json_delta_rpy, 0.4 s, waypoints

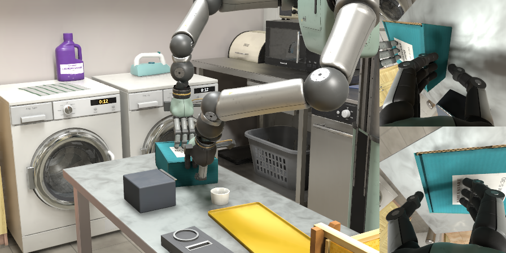R 532 -94 101, 3 -9 -100, -15 98 -10, 78, tips 0 -50 145, 23 47 146, 0 46 146, -23 44 146. L 499 115 62, 10 -64 -77, -12 76 -64, 21, tips 0 20 145, 23 -18 147, 0 -19 146, -23 -19 147. Base. Camera 644 1621 584, -8 -97 -25, -100 9 -1

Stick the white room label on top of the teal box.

{"right": {"position": {"x": -8.9, "y": 48.5, "z": -3.3}, "rotation": {"roll": -0.5, "pitch": -0.1, "yaw": -1.4}, "grip": 0.64, "thumb": {"thumb_x": 0.0, "thumb_y": 0.8, "thumb_z": -0.3}, "index": {"index_x": 0.0, "index_y": 1.0, "index_z": 0.6}, "middle": {"middle_x": 0.0, "middle_y": 3.2, "middle_z": 1.0}, "ring": {"ring_x": 0.0, "ring_y": 8.6, "ring_z": 1.3}}, "left": {"position": {"x": -0.1, "y": 1.0, "z": 0.7}, "thumb": {"thumb_x": 0.0, "thumb_y": 0.3, "thumb_z": -0.2}, "index": {"index_x": 0.0, "index_y": 0.2, "index_z": -0.3}, "middle": {"middle_x": 0.0, "middle_y": 1.0, "middle_z": 0.0}, "ring": {"ring_x": 0.0, "ring_y": 0.5, "ring_z": 0.0}}, "base": {"forward": 0.0, "left": 0.2, "turn_left": 0.1}}
